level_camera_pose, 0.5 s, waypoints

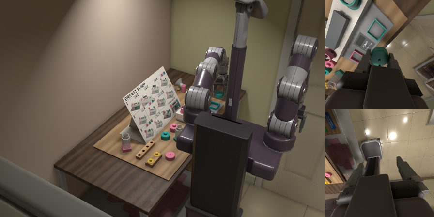R 607 1109 1401, 0 100 0, 89 0 -46, 94. L 344 1244 1892, 0 100 0, 100 0 -5, 50. Base. Camera 2250, 0 58 81, 100 0 0
R652777600500600500589500454094 L586811723500600500600500495050 B500500500

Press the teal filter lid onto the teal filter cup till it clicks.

R653778601500600500589500454094 L587812723500600500600500494045 B616444629
